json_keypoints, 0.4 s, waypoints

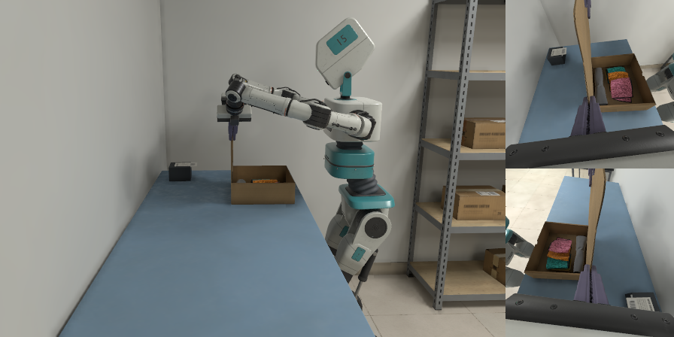R 579 -214 307, 4 66 -75, 100 -6 0, 2. L 569 217 307, 7 -67 -74, -99 -11 0, 3. Base. Camera 519 2005 611, -2 -97 -24, -100 2 0
{"right": {"points": [573.3, -293.5, 396.8, 567.4, -213.0, 307.3, 589.7, -214.4, 307.3]}, "left": {"points": [560.0, 296.7, 396.2, 557.6, 215.7, 307.1, 580.1, 218.0, 307.2]}, "base": [0.0, 0.0, 0.000]}

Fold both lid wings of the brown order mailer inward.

{"right": {"points": [544.5, -288.2, 396.6, 554.0, -207.7, 307.3, 577.2, -214.1, 307.2]}, "left": {"points": [530.9, 289.7, 396.6, 544.1, 209.9, 307.1, 567.1, 217.4, 307.1]}}
